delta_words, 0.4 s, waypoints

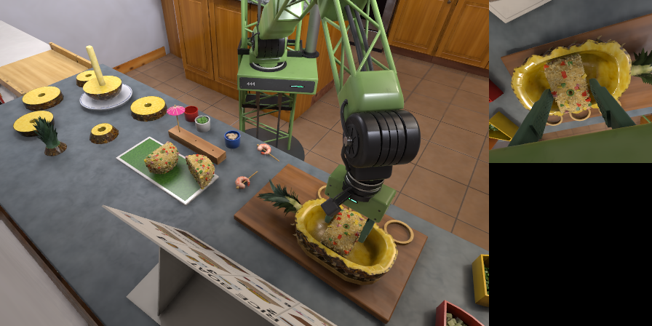R 211 549 380, 0 100 0, -77 0 64, 66. Base. Camera 650, 0 69 73, 100 1 0

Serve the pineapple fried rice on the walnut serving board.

R left 63 up 29 away 47 cw 4 open 9 B500500500
